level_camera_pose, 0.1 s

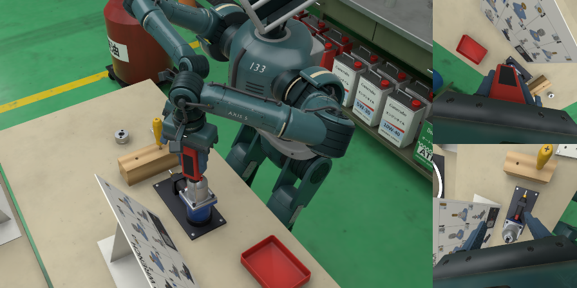R -124 886 1002, -31 95 -9, 45 23 86, 80. L -59 785 782, 2 100 3, -88 0 48, 42. Base. Camera 1163, 0 68 73, 100 1 0
R469721500469595491545523586080 L485696446502600503412500548042 B500500500

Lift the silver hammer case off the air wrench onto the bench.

R476725493482598497564514575080 L482697435501600502412500548027
